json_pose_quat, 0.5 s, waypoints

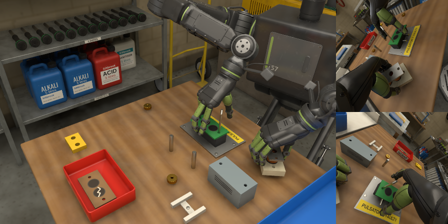R 404 -69 868, -2 3 -100, 96 -27 -3, 96, tips 15 -12 123, 23 102 126, 6 104 125, -10 40 66, -21 39 60. L 384 100 832, 0 1 -100, -59 81 1, 50, tips 15 -13 124, 21 -78 125, 4 -78 126, -12 -78 122, -28 -74 109. Base. Camera 1013 278 1416, -61 -52 -60, -65 76 0
{"right": {"position": [0.404, -0.069, 0.868], "rotation": [0.018, -0.798, -0.603, 0.002], "gripper": 0.096, "thumb": [0.015, -0.012, 0.123], "index": [0.023, 0.102, 0.126], "middle": [0.006, 0.104, 0.125], "ring": [-0.010, 0.040, 0.066], "little": [-0.021, 0.039, 0.060]}, "left": {"position": [0.384, 0.100, 0.832], "rotation": [0.000, 0.310, -0.951, -0.003], "gripper": 0.050, "thumb": [0.015, -0.013, 0.124], "index": [0.021, -0.078, 0.125], "middle": [0.004, -0.078, 0.126], "ring": [-0.012, -0.078, 0.122], "little": [-0.028, -0.074, 0.109]}, "base": [0.000, 0.000, 0.000]}

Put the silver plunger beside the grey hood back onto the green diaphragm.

{"right": {"position": [0.406, -0.065, 0.880], "gripper": 0.076, "thumb": [0.015, 0.004, 0.124], "index": [0.023, 0.093, 0.126], "middle": [0.006, 0.093, 0.125], "little": [-0.021, 0.039, 0.059]}, "left": {"position": [0.384, 0.100, 0.833], "rotation": [0.003, 0.310, -0.951, -0.001], "gripper": 0.035, "thumb": [0.016, -0.043, 0.118], "index": [0.020, -0.061, 0.122], "middle": [0.004, -0.069, 0.123], "ring": [-0.012, -0.074, 0.121]}}
